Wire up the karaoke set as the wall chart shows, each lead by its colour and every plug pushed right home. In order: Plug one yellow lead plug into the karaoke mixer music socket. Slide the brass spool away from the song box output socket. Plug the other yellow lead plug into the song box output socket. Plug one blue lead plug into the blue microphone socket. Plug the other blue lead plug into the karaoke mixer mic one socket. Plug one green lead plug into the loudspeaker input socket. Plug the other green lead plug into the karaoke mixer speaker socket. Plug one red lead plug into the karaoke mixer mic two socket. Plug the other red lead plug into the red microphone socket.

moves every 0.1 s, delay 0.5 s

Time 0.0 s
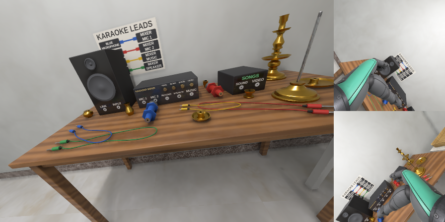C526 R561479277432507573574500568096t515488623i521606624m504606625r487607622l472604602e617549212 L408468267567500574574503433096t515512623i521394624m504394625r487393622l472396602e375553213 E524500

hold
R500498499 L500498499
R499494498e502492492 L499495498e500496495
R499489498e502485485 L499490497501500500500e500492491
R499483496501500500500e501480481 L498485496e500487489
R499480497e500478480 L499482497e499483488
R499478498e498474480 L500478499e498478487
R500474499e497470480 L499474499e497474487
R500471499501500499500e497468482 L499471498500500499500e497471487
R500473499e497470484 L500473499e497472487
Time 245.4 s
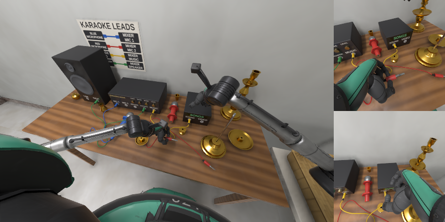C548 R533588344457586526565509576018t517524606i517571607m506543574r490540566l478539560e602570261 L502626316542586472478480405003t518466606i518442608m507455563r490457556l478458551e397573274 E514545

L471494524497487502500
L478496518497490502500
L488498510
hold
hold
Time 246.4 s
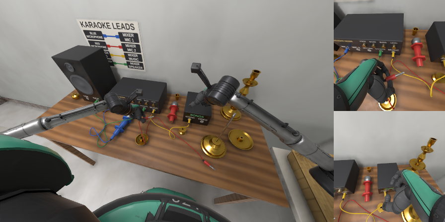C548 R533588344457586526565509576018t517524606i517571607m506543574r490540566l478539560e602570261 L473622342548585481522467408003t518466606i519442608m507455563r490457556l478458551e389560274 E514545

B508540499
B510549499
B511556498
B512560498
L500499500 B512562497
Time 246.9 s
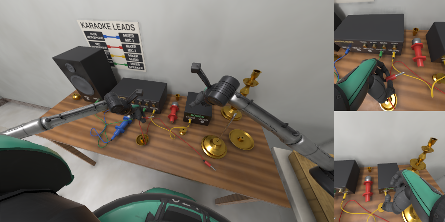C548 R533588344456586526565510576018t517524606i517571607m506543574r490540566l478539560e599570263 L472622342548586481522468408003t518466606i519442608m507455563r490457556l478458551e386560276 E514545

B512560498
B511557498
B510551498
B508542498
B506531499
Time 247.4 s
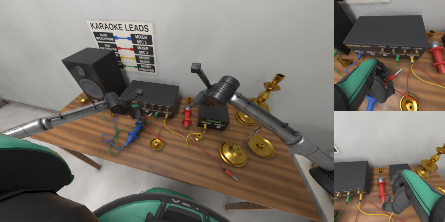C548 R533588344457586526565510576018t517524606i517571607m506543574r490540566l478539560e599570263 L473622342548586481522467408003t518466606i519442608m507455563r490457556l478458551e386560276 E514545

B503520500
hold
hold
hold
hold
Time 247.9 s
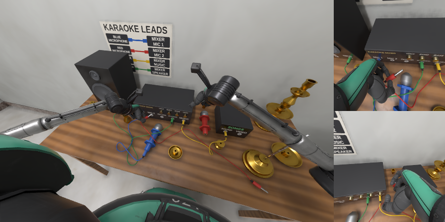C548 R533588343457587526565509576018t517524606i517571607m506543574r490540566l478539560e603570261 L473622341548585481521467408003t518466606i519442608m507455563r490457556l478458551e390560273 E514545

hold
hold
hold
hold
R503505503501497500500t500501500 L501501499499496499500
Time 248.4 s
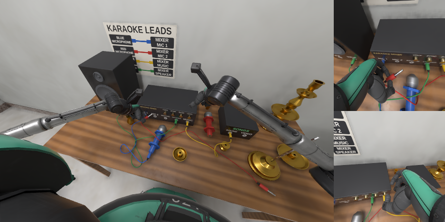C548 R533588344457586526565509575018t517524606i517571607m506543574r490540566l478539560e602570262 L472622342548586481522467408003t518466606i519442608m507455563r490457556l478458551e388560274 E514545

R505511508502493500500i500499500 L501503498498492498500
R509518513503489500500t501506499i501495499m501500498r500501499l501501498 L501505497498488498500
R511523516503487500500t500501500i500499500m501500500r500501500l501500500 L501506496497485497500
R513527518504485500500t500505499i500496499m500500499r500500499l501500499 L502507495496483496500
R513528519504484500500t500499501i500500501m500500501r500500501l500500501 L502507495496482496500
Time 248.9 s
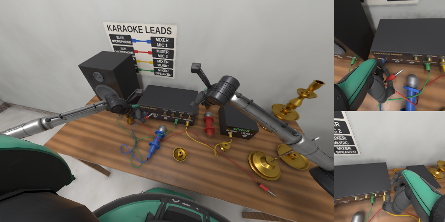C548 R533588344457586526565509576018t517524606i517571607m506543574r490540566l478539560e602570261 L473622342548586481522467408003t518466606i519442608m507455563r490457556l478458551e389560274 E514545

R511528517504485500500t500501500i500497500r500499500l500501500 L502507495496482497500
R509526514504487500500t500497501i500501501r500500501l500500501 L502507495496482497500
R506522507503491500500 L503507495496482496500
R503516502502495500500e502500497 L503507495497482496500
R500509500 L503507494496482496500
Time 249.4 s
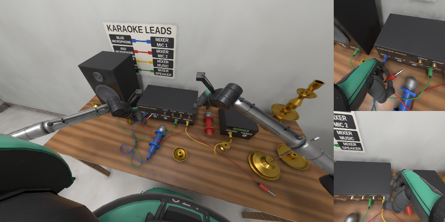C548 R537598350453586522549505587013t517528606i517568607m506543573r490540565l479539559e606571257 L474624340556582488539461416003t518466606i519442608m507455563r490457556l478458551e390562273 E514545

L502507495496482496500
L502508496496481496500
L503509496496481497500
L503509497497482496500
L503510498497482496500
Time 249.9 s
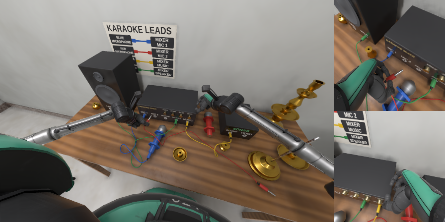C548 R541610356450585516531500595014t517526607i517567608m506543574r490540566l479539560e607572254 L475628338563578502560453436003t518466606i519442608m507455563r490457556l478458551e392567271 E514545

L502512501498483496500
L502512504499485496500e509512499
L502511504500489497500
L502507502500493498500
L500503501500496499500
